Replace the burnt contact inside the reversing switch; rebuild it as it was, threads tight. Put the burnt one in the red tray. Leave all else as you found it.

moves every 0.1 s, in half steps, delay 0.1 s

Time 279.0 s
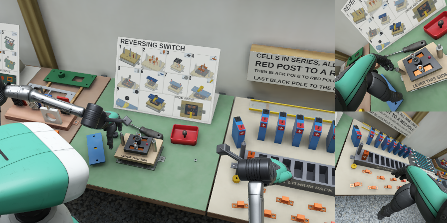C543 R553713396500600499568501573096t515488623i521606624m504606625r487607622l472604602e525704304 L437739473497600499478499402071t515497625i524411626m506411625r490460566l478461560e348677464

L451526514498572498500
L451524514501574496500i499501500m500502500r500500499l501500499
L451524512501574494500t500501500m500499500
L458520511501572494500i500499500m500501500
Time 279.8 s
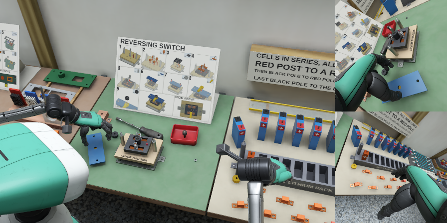C543 R553713396500600499568500573096t515488623i521606624m504606625r487607622l472604602e525704304 L419748479500600500407500462067t515494625i524412626m506413626r490460565l479461559e316702443

L488540502500508500500m500497500r500500502l500500502
L496526499r500500502
Ll500500501
L500500500
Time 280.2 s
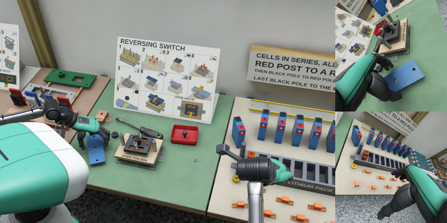C543 R553713396500600499568500573096t515488623i521606624m504606625r487607622l472604602e525704304 L415756480500600500403500476068t515495625i524412626m506412626r490460565l479461559e315703441

hold
hold
L500508502
L500516502
L500520500
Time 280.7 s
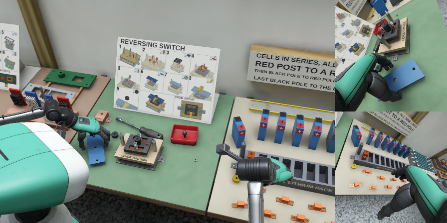C543 R553713396500600499568500573096t515488623i521606624m504606625r487607622l472604602e525704304 L415757480500600500403500476069t515496625i524412626m506411625r490460565l479461560e315703441

L500518500
L500512500
hold
hold
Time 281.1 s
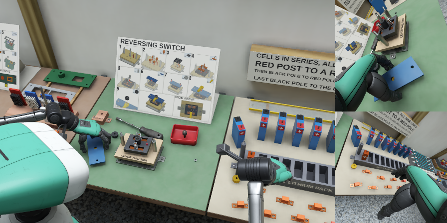C543 R553713396500600499568501573096t515488623i521606624m504606625r487607622l472604602e525704304 L415761480500600500403500476069t515496625i524412626m506411625r490460566l479461560e315702442

hold
Lt500499500i500503500m500505500
hold
Li500503500m500505500
Li500504500m500505500
Lt500498500m500505500
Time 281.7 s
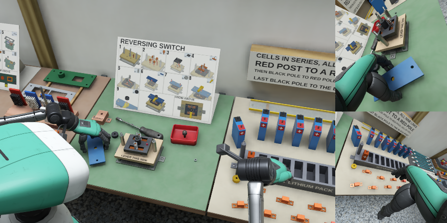C543 R553713396500600499568501573096t515488623i521606624m504606625r487607622l472604602e525704304 L415761480500600500403500476065t515495625i523415626m506416626r490460566l479461560e315702442

Li500504500m500505500
Li500504500m500505500
Lt500498500i500505500m500505500
Lt500502500i500505500m500501500
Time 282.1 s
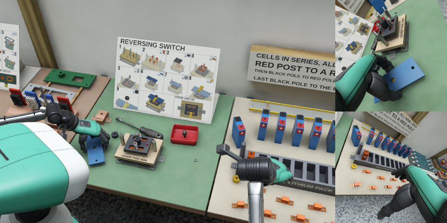C543 R553713396500600499568501573096t515488623i521606624m504606625r487607622l472604602e525704304 L415761480500600500403500476058t515494625i523420626m506422626r490460566l479461560e315702442

Lt500503499i500505499
Li500506499
Lt500499500i500502500m500502499
Lt500492501i500502500m500505499r500500499l500500499
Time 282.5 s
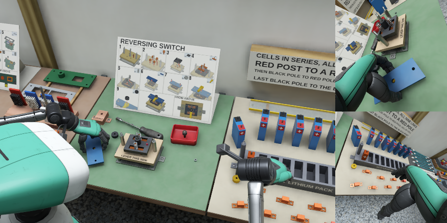C543 R553713396500600499568501573096t515488623i521606624m504606625r487607622l472604602e525704304 L415761480500600500403500476057t515496625i524425625m506423626r490460566l479461560e315702442

L500498500t501485500i500504499m500507498r500500497l501500497
Lt501485500i499506499m500506499
Lt501485499i499508499m500507498r500500497l501499497
Li499509499m500508498r500500497l501500497
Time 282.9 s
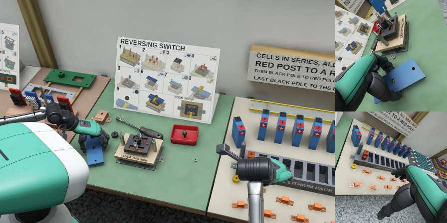C543 R553713396500600499568501573096t515488623i521606624m504606625r487607622l472604602e525704304 L415761480500600500403500476054t515494625i524425625m506425625r491460563l479461557e315702442

Ll500500498
Lr500500497l500500498
hold
Lr499499497l500499498
hold
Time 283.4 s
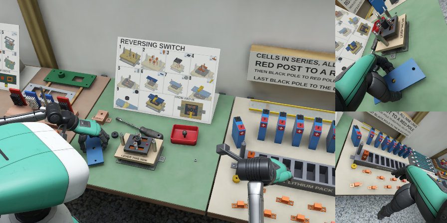C543 R553713396500600499568501573096t515488623i521606624m504606625r487607622l472604602e525704304 L415761480500600500403500476053t515494624i524426625m506426625r491460559l479460554e315702442

hold
L500482500r500499499l500499499
L502462500
L511432498
L521412497r500498499l500499499
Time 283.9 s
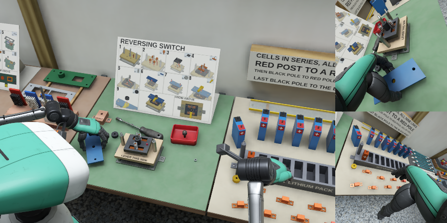C543 R553713396500600499568501573096t515488623i521606624m504606625r487607622l472604602e525704304 L415757480500600500403500476053t515494624i524426625m506426625r490459557l478459552e315702442

L541408495500496500500
L556418493500488500500
L562438492500464502500
L560456494500440502500
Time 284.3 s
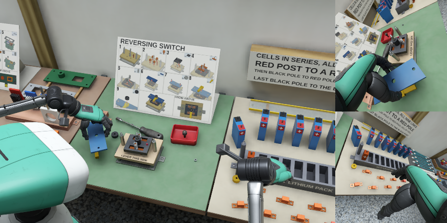C543 R553713396500600499568500573096t515488623i521606624m504606625r487607622l472604602e525704304 L423740479500600500404500472053t515495624i524426625m506426625r490457556l478458551e319698447

L568468493500426502500
L581470491500422502500e599426565
L595466489500422502500
L601466492502424500500
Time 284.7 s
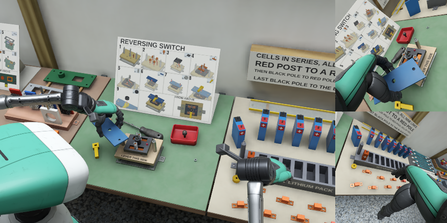C543 R553713396500600499568500573096t515488623i521606624m504606625r487607622l472604602e525704304 L437732478499600500427499431053t515495624i524426625m506426625r490457556l478458551e334687459

L591476489500432500500
L571490489500446500500
L542512493500468500500
L519528497
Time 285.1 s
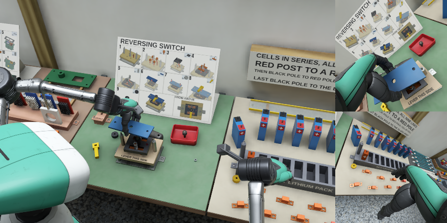C543 R553713396500600499568501573096t515488623i521606624m504606625r487607622l472604602e525704304 L456727476500600500467500406053t515495624i524426625m506426625r490457556l478458551e363673467

L504522501500498498500
L500508500
hold
hold
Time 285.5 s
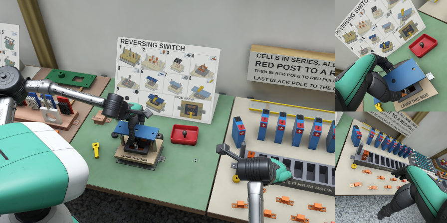C543 R553713397500600499568501573096t515488623i521606624m504606625r487607622l472604602e525704304 L459731475500600500473500404053t515495624i524426625m506426625r490457556l478458551e367673468

hold
L498500500500502498500
L498502500501502496500
L498506498501500496500
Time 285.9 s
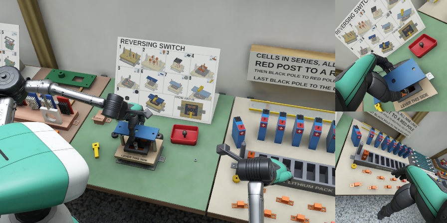C543 R553713396500600499568501573096t515488623i521606624m504606625r487607622l472604602e525704304 L459731475501600500472500404053t515495624i524426625m506426625r490457556l478458551e367674468

L500508498e500500500
L500508500500500498500e500494498
L500508500e498498500
L498508500
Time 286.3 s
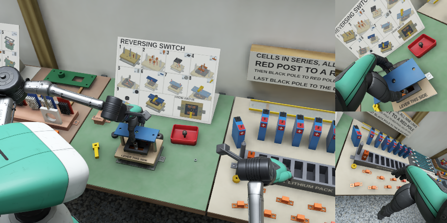C543 R553713396500600499568501573096t515488623i521606624m504606625r487607622l472604602e525703304 L459733475503600501472501404053t515495624i524426625m506426625r490457556l478458551e366674468

L498510500
L500510500
L500510500
L500508500
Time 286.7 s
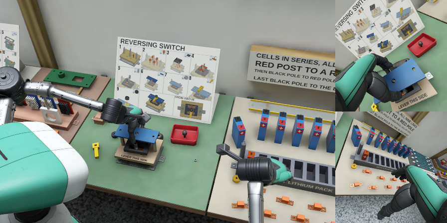C543 R553713396500600499568501573096t515488623i521606624m504606625r487607622l472604602e525703304 L459735475503600501472501404053t515495624i524426625m506426625r490457556l478458551e366675468

L500508500
L500508498
L498510498
L498510500
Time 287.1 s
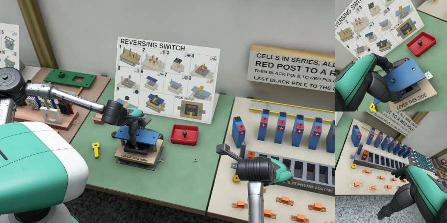C543 R553713396500600499568501573096t515488623i521606624m504606625r487607622l472604602e525703304 L459737475503600501472502404053t515495624i524426625m506426625r490457556l478458551e367675468

L500510500
L500508500
L500508500t499485500i500507499
hold
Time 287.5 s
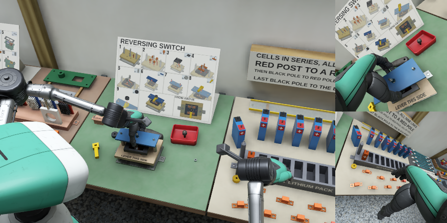C543 R553713396500600499568501573096t515488623i521606624m504606625r487607622l472604602e525703304 L459739475503600501472501404053t515495624i524426625m506426625r490457556l478458551e367676469

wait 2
Lt500492500i499504499m500503499
Lt501500500i499500500m500501500
Lt500501500i500499500m500499500
Lt500501500i500498500m500498500
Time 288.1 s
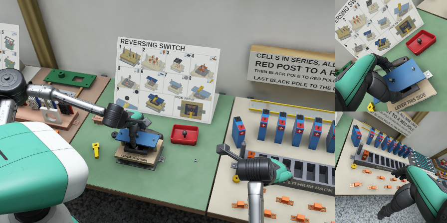C543 R553713396500600499568501573096t515488623i521606624m504606625r487607622l472604602e525703304 L459740475503600501472502404055t514495625i524426625m506426625r490457556l478458551e367677469

Lt500502500i501498500m500497500
Lt500502500i500497500m500497500
Lt500505500i500490500m500490500r500501504l501502502
Lt500502500i500488500m500489500l500501503
Lt500499500i500491500r500503504l501502505
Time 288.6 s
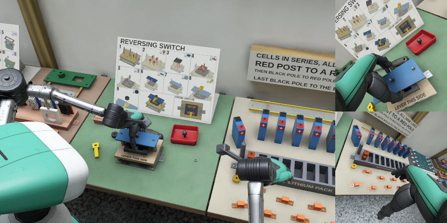C543 R553713396500600499568501573096t515488623i521606624m504606625r487607622l472604602e525703304 L459740475503600501472502404064t515499624i524421626m506420625r490458557l478458551e367677469

Lt500496500r500501505l500501504
Lt500496500r500501505
Lt500496500r500500504l500500502
L500492500
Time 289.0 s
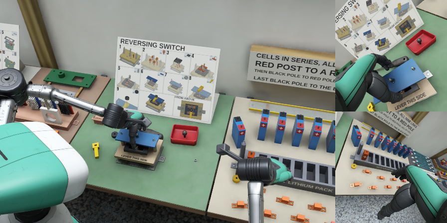C543 R553713396500600499568501573096t515488623i521606624m504606625r487607622l472604602e525703304 L459740475503600501472502404071t515498624i524412626m506412625r490460562l478460556e367677469

L500482500r500500502l500500502
L500476500
L500478500
L498484500l501501501
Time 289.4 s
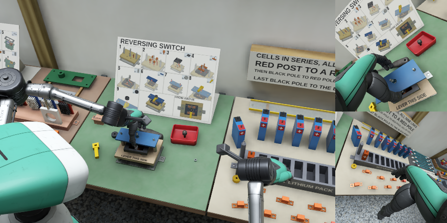C543 R553713396500600499568501573096t515488623i521606624m504606625r487607622l472604602e525703304 L459737475503600501472502404068t515495624i524412626m506412625r490460566l478460559e366676469

hold
hold
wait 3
Lt500502500i498497500m499505499
Lt500507500i496491500m498521491
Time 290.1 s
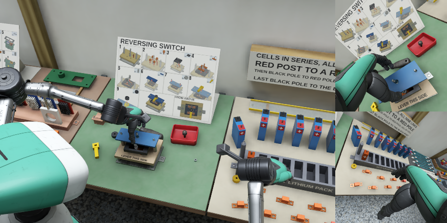C543 R553713396500600499568501573096t515488623i521606624m504606625r487607622l472604602e525703304 L459735475503600501472502404068t515495624i524412626m506412625r490460566l479461560e366675468

Lt500513499i493486499m499540469
Lt500514499i493487498m500534459
Lt500510498m502520462
Lt500505499i498497499m501506480
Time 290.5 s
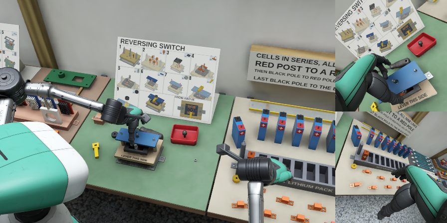C543 R553713396500600499568501573096t515488623i521606624m504606625r487607622l472604602e525703304 L459736475503600501472501404069t515507624i517397625m505451595r490460566l479461560e366675468

Lm501501492
Lm500500497
L500496500t500495501i500503501m500500499
L500488500t501489502i500508502
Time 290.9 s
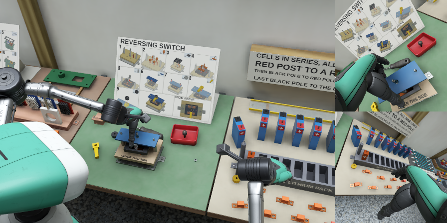C543 R553713396500600499568501573096t515488623i521606624m504606625r487607622l472604602e525703304 L459736475503600501472502404072t515512623i515394624m506456575r490460566l479461560e366675468

L499478504t501489501i500511502
L499476508500496500500t500489499i500512500
L496480513500492500500t500490494i500511494
L494488521500488500500t500489488i500510489e503488496
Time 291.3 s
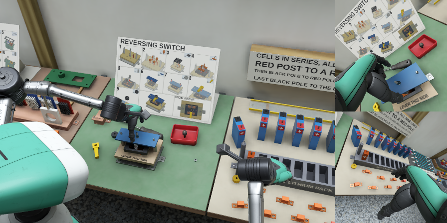C543 R553713396500600499568501573096t515488623i521606624m504606625r487607622l472604602e525703304 L459733476503600501472502404056t516501625i515404626m506456574r490460566l479461560e366674468

L493496529500482502500t501489484i501511483
L491506533500474502500t501491488i501510488
L490514535500466502500t501489493i501510494
L490522537500462500500t501490498i501510499
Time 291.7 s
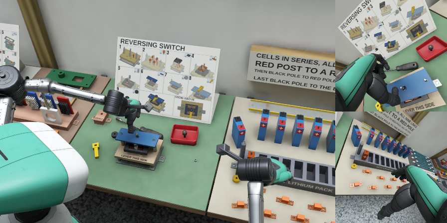C543 R553713396500600499568500573096t515488623i521606624m504606625r487607622l472604602e525703304 L457731481503600501485501401030t517485609i516423609m506456574r490460566l479461560e367673468

L489526541500458500500t501489499i501511500
L489530545500458500500i501505500
L488532549500458500500t500495500i500504500
L488534551500458500500t499506500i500503499r500500499e528512503
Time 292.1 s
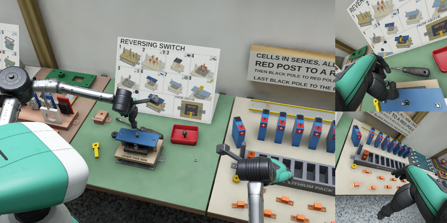C543 R553713396500600499568500573096t515488623i521606624m504606625r487607622l472604602e525703304 L455736490503600501514500401012t517472607i517434608m506456574r490460566l479461560e372675469

L486534550500458500500t499504499i501506498m500500498r500500498l500499498e532510501
L488532549500458500500t500499500i500501500m500501500r499500500l500499500
L488532549500456500500t501497500m500500501l500500501
L489528545500456502500t501496500m500500501r500500501
